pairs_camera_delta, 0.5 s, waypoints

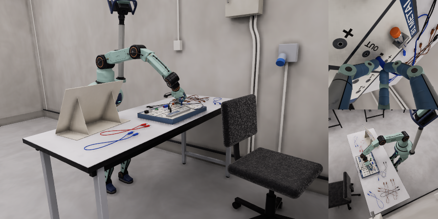R 126 -61 1781, 29 57 77, 28 -82 50, 8, tips 0 -17 147, 8 6 143, -7 6 143. Base. Camera 1174, -3 -97 -23

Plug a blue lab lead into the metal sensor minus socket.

position x=+1 y=+10 z=+2 rotation rx=-0.3 ry=-0.1 rz=+0.2 grip=-8 index index_x=-10 index_y=-6 index_z=-5 middle middle_x=+8 middle_y=-6 middle_z=-5 | base forward=+0 left=+0 turn_left=+0.0
